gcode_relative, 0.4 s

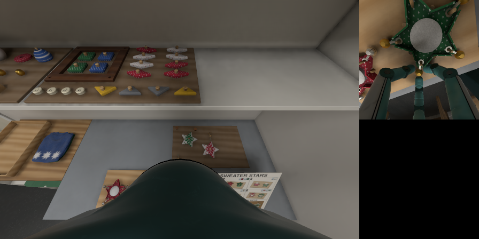R 90 260 33, -1 0 -100, -83 -56 0, 22, tips 0 -19 152, 17 10 152, -17 10 152. Base. Camera 101 0 877, 56 0 -83, 1 -100 0

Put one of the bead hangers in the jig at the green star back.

G91 G1 X0.0 Y-0.9 Z9.6 A0.0 B0.0 C0.0 S23.2
M100 (thumb) 0.0 -1.0 -0.1
